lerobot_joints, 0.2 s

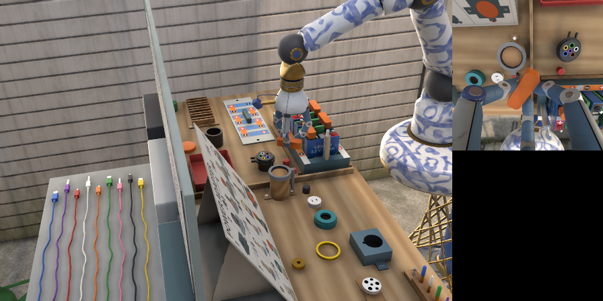R joints -24 25 -23 94 11 62 118, 533 56 164, 1 0 -100, -51 -86 -1, 24, tips 0 -25 146, 13 9 146, -16 10 145. Torso joints 532. Base. Camera 857 1107 838, -12 -83 -54, -98 17 -5
{"j1.pos": -24.4, "j2.pos": 25.4, "j3.pos": -23.3, "j4.pos": 94.0, "j5.pos": 11.1, "j6.pos": 62.0, "j7.pos": 118.5, "grip.pos": 17, "thumb_x.pos": 0.0, "thumb_y.pos": -25.2, "thumb_z.pos": 146.3, "index_x.pos": 13.0, "index_y.pos": 9.3, "index_z.pos": 146.3, "middle_x.pos": -16.3, "middle_y.pos": 9.8, "middle_z.pos": 145.3, "t1.pos": 531.6, "forward.pos": 0.0, "left.pos": 0.0, "turn_left.pos": 0.0}

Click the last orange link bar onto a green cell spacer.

{"j1.pos": -22.2, "j2.pos": 20.6, "j3.pos": -28.2, "j4.pos": 101.7, "j5.pos": 11.6, "j6.pos": 59.8, "j7.pos": 125.8, "grip.pos": 6, "thumb_x.pos": 0.0, "thumb_y.pos": -21.5, "thumb_z.pos": 145.3, "index_x.pos": 9.2, "index_y.pos": 5.4, "index_z.pos": 144.4, "middle_x.pos": -14.7, "middle_y.pos": 8.6, "middle_z.pos": 144.1, "t1.pos": 531.6, "forward.pos": 0.0, "left.pos": 0.0, "turn_left.pos": 0.0}
